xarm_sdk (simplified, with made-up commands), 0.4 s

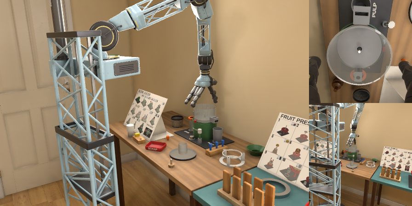R 721 -73 239, -2 0 -100, -98 22 2, 152, tips 0 -90 176, 30 122 159, 0 88 179, -30 123 158. Camera -668 -1169 707, 64 73 -25, 74 -67 -5
arm.set_servo_cartesian([720.6, -73.4, 238.9, 179.1, -0.4, -102.5])
arm.set_gripper_position(850)
arm.move_thumb(0.0, -90.3, 176.3)
arm.move_index(30.3, 122.1, 159.3)
arm.move_middle(0.0, 87.9, 178.6)
arm.move_ring(-30.3, 123.2, 158.4)

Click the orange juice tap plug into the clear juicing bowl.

arm.set_servo_cartesian([720.7, -73.1, 253.6, 178.9, -0.4, -102.4])
arm.move_thumb(0.0, -90.5, 176.2)
arm.move_index(30.3, 125.0, 156.5)
arm.move_middle(0.0, 87.5, 178.8)
arm.move_ring(-30.3, 125.1, 156.5)
